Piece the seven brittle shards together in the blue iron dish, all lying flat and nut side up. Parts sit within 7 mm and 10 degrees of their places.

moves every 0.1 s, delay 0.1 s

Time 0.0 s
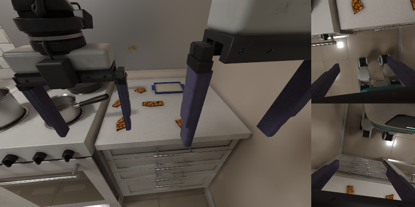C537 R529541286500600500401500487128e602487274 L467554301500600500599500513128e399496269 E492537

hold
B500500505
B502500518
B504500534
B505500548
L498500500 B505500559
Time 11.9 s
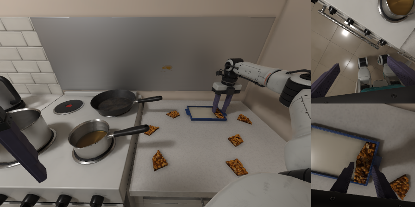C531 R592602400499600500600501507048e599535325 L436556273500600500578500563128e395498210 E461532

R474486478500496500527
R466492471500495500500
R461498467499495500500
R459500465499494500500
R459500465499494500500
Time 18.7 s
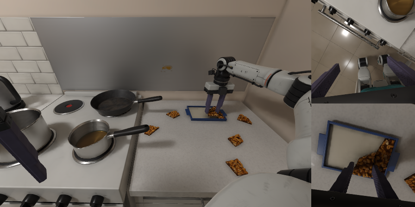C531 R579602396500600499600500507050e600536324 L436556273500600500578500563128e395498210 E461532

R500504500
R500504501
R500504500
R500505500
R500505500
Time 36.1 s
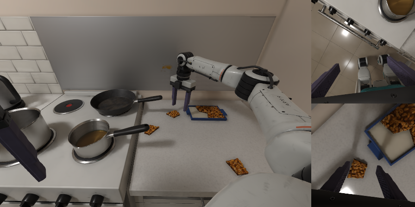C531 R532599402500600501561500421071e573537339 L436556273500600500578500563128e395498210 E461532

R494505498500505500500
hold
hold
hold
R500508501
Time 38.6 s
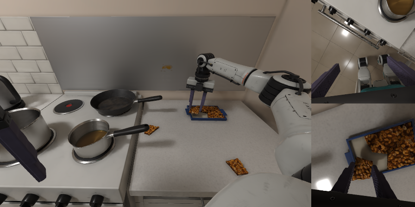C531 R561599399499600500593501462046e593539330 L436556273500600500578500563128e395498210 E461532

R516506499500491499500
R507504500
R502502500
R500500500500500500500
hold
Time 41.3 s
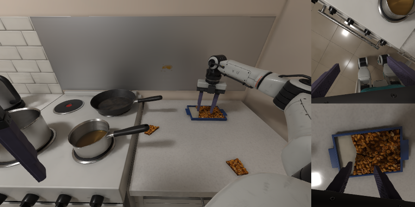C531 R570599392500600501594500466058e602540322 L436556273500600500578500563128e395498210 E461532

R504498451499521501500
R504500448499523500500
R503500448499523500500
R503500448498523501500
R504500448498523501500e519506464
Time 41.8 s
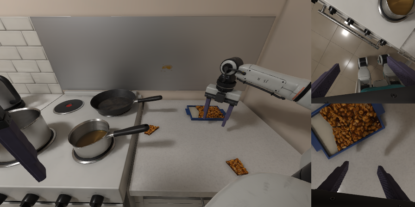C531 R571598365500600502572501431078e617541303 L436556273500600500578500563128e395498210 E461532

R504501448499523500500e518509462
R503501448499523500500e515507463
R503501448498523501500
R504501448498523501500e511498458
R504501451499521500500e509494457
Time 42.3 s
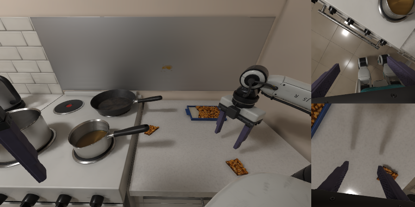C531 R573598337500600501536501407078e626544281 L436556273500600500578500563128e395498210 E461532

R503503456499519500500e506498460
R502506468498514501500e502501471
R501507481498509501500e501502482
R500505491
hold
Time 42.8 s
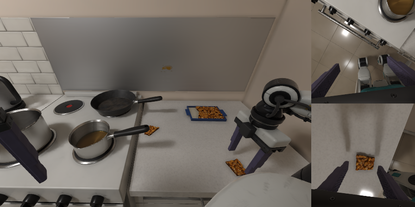C531 R575601320500600501510501400078e627545266 L435556273500600500578500563128e395498210 E461532

hold
hold
R500505500
R500510500
R500512500
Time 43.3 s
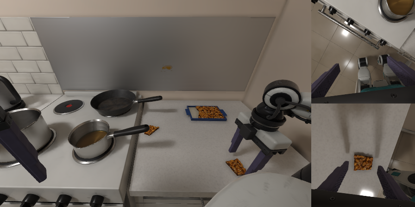C531 R574602319500600500510500400078e627544266 L436556273500600500578500563128e395498210 E461532

R499512500
R500511500
R500509500500501500472
hold
R500501500
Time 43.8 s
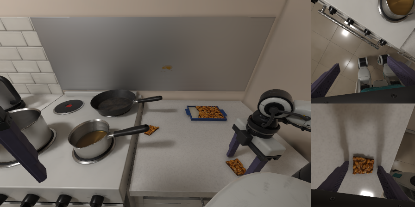C531 R574608319500600500509500400077e627544266 L436556273500600500578500563128e395498210 E461532

hold
hold
hold
R500499500
R500491500
R499483502500498500500e500503505
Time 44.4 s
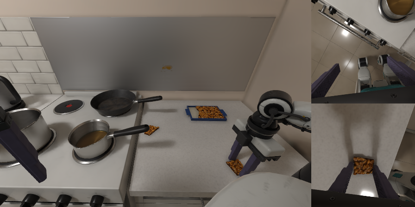C531 R574608319500600500509500400052e627544266 L436556273500600500578500563128e395498210 E461532

R498480512500489500500e499503517
R496482522500479500500e498500528
R495489529500472500500e497498532
R494497533500469500500
R494500535500468500500
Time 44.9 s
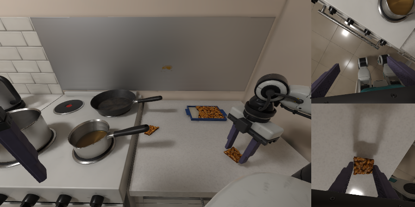C531 R573599330499600500542500409052e626544280 L436556273500600500578500563128e395498210 E461532

R494501534501467499500
R494500534501467500500
R494500535501467500500e489499529
R494500535501467500500e489501527
R494500534501468500500e488500526
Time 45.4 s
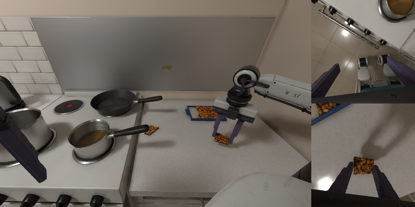C531 R569599349500600499588500452052e620542297 L436556273500600500578500563128e395498210 E461532

R495499534501468500500
R494499534501467500500
R494500534501467500500
R494500535501467500500
R494500535501467500500
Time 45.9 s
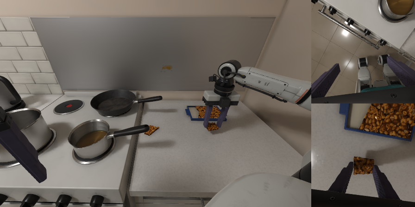C531 R566599368500600499599500513052e612541312 L436556273500600500578500563128e395498210 E461532

R494500534501468500500
R495500534501468500500
R495500534501467500500
R494500534501467500500
R494500535501467500500
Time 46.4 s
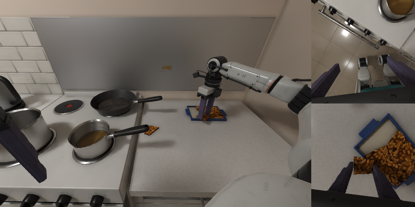C531 R563600387500600499572501569052e600540325 L436556273500600500578500563128e395498210 E461532

R494500535501467500500
R494500534501468500500e468495520
R495501532501469499500
R495502530501472499500
R496505523501479500500
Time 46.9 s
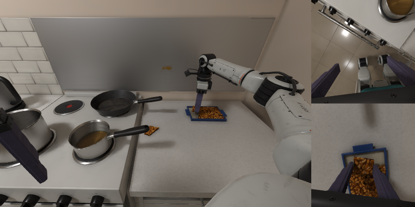C531 R560601406500600499520501598052e581540336 L436557273500600500578500563128e395498211 E461532

R498506515501487500500
R500504507501494500500
R500501502501498500500
hold
R500500500501500499500
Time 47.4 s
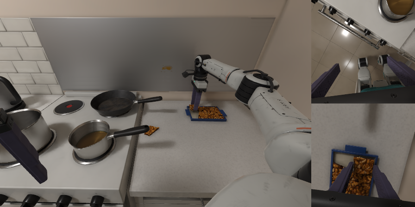C531 R559603411500600499502501600052e576540338 L436557273500600500578500563128e395498210 E461532

hold
hold
R500502501
R500504501500500501500
R499505500
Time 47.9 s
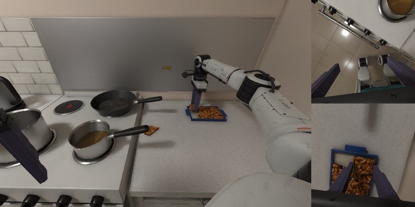C531 R559603411500600500502500600052e576540338 L436557273500600500578500563128e395498210 E461532

R500505500
R500505500
R500504500
R500504501
R499504502
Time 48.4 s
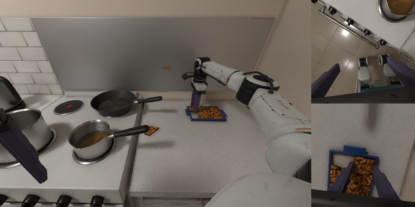C531 R559606411500600500502500600052e576541338 L436557273500600500578500563128e395498210 E461532

hold
R499501501500500500512
hold
hold
hold
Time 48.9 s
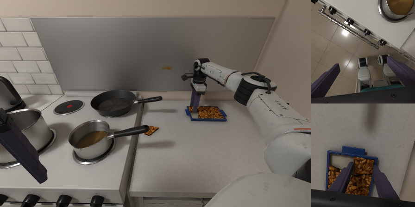C531 R558607412500600500502500600064e575541339 L436557273500600500578500563128e395498210 E461532

R500499500
R500491500
R498483498500501500500
R487482488500503500500
R475486477500504500520
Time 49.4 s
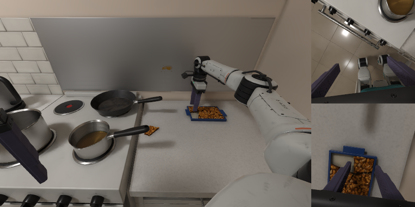C531 R557602411500600500504500600064e577540338 L436557273500600500578500563128e395498210 E461532

R466492470500505500500
R462498466499506500500
R460500464499507500500
R460500464499507500500
R460500464499506501500e500498500 Le501500500
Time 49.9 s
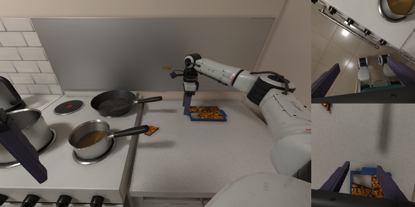C531 R538599394501600501515499599084e584540335 L436557273500600500578500563128e395498210 E461532

R460501464499506501500e497497501
R459500464499507501500
R458500465499506501500
R457501469499505500500
R455501474499504500500
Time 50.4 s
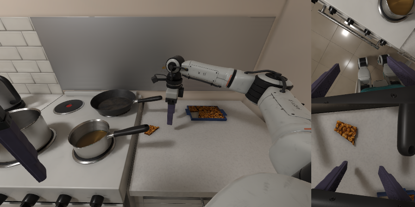C531 R515598374500600500526500596084e578539337 L436556273500600500578500563128e395498210 E461532

R453501484499503501500
R456502492
R468505497
R481507499500500500500
R491506500
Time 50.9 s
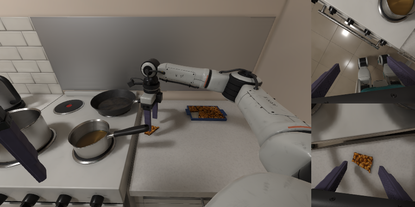C531 R494600368500600499530501595084e563539342 L436556273500600500578500563128e395498210 E461532

hold
hold
hold
hold
R500508500
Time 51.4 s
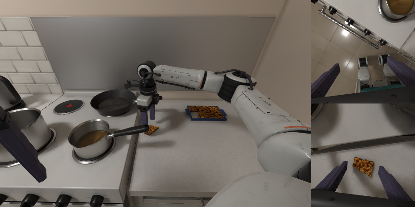C531 R492601368500600499530501595084e562540342 L436556273500600500578500563128e395498210 E461532

R500515500
R500517500
R500515500
R499508500
hold
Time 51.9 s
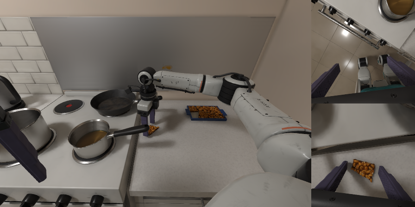C531 R492608368500600499530501595084e562542342 L436556273500600500578500563128e395498210 E461532

R500500500
R500500500500500500472
hold
hold
hold
hold
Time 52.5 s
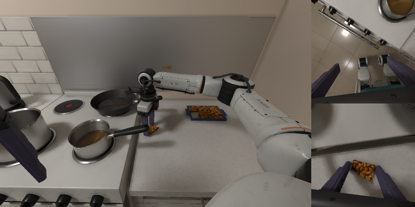C531 R492608368500600499530501595061e562542342 L436556273500600500578500563128e395498210 E461532

hold
R500499500
R500491500
R503482501e503490499 Le500499500
R515479506500498500500
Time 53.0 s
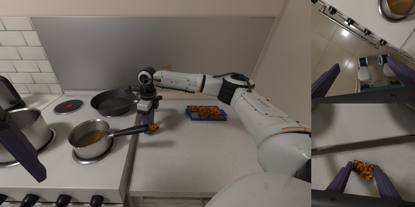C531 R493604368500600500530500595058e563540342 L436556273500600500578500563128e395498210 E461532

R528482513500495500500
R540489518500493500500
R546496521500492500500
R548500522500491500500
R549501522500491500500
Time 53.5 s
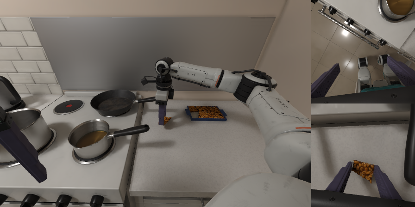C531 R514599378499600500517500599058e577539338 L436556273500600500578500563128e395498210 E461532

R549500522500491500500
R548500522500492499500
R548500523500492499500
R547500522500491500500
R545501521501492500500
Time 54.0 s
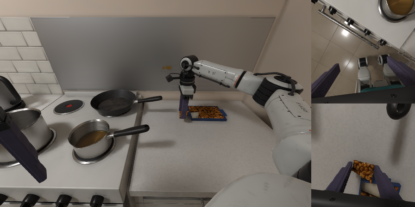C531 R541599390499600499500501600058e588540333 L436556273500600500578500563128e395498210 E461532

R541503519501493499500
R530505514500494499500
R518507508
R508505504501499500500
R503501501
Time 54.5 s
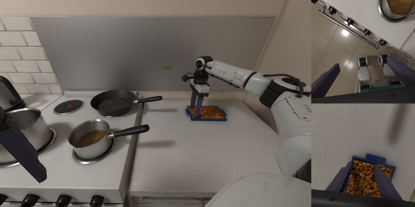C531 R555602397499600499491500600058e591541331 L436556273500600500578500563128e395498210 E461532

hold
R500499500500500499500
hold
R499501500
R500503500
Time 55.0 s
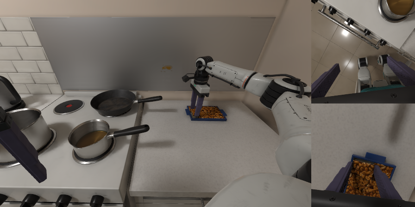C531 R555602397500600500491500600058e591541331 L436556273500600500578500563128e395498210 E461532

R500504500
R500504500
R500505500
R500505500
R500505500
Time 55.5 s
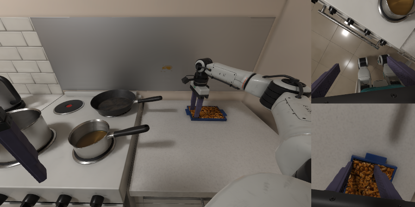C531 R555604397500600500491500600058e591541331 L436556273500600500578500563128e395498210 E461532

hold
R500502499500499500512
hold
hold
hold
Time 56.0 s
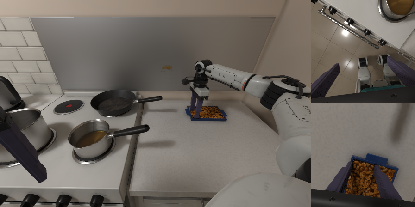C531 R555606397500600500490500600058e591541331 L436556273500600500578500563128e395498210 E461532

hold
hold
R499498500
R499491500
R500482499500500500530
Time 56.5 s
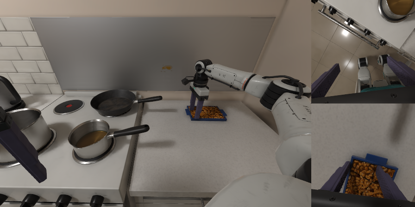C531 R555604396500600500490500600070e591541331 L436556273500600500578500563128e395498210 E461532

R500472492
R500465484e509490493
R500463479
R499464476
R499465476
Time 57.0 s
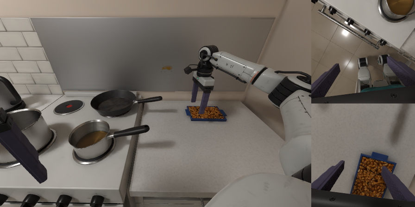C531 R555586388500600501491499600100e596538328 L436557273500600500578500563128e395498210 E461532

R499467477
R499474481
R500482487
R500491494
hold
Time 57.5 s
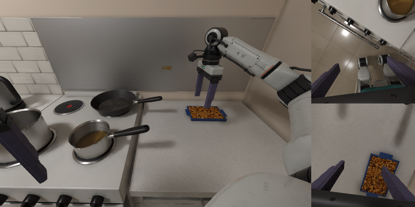C531 R555573379500600500491500600100e598536326 L436557273500600500578500563128e395498210 E461532

hold
hold
hold
hold
hold
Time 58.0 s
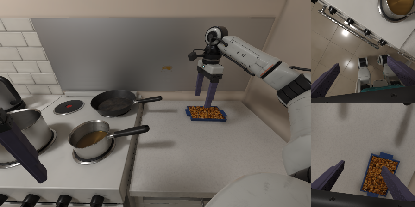C531 R555573379500600500491500600100e598536326 L436557273500600500578500563128e395498210 E461532

hold
hold
hold
hold
hold
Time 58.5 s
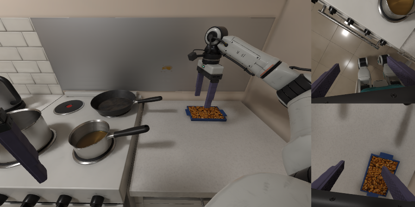C531 R555573379500600500491500600100e598536326 L436557273500600500578500563128e395498210 E461532

done
